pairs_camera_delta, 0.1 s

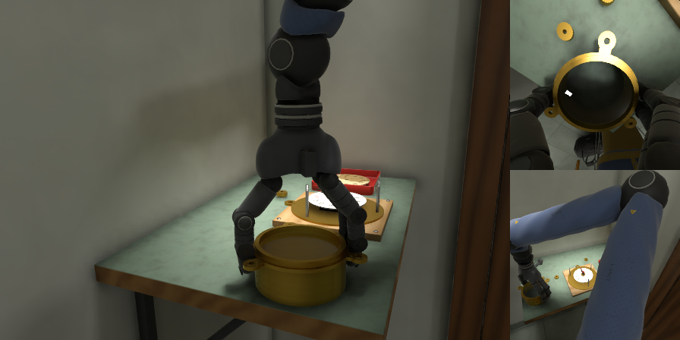R 61 115 526, 3 97 24, 98 -7 17, 122, tips 0 -73 176, 15 72 178, -15 71 178. Base. Camera 279, -3 -97 -23

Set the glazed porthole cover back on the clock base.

position x=+0 y=+0 z=+0 grip=-17 thumb thumb_x=+0 thumb_y=+22 thumb_z=+1 index index_x=+0 index_y=-18 index_z=+2 middle middle_x=+0 middle_y=-19 middle_z=+1 | base forward=+0 left=+0 turn_left=+0.0
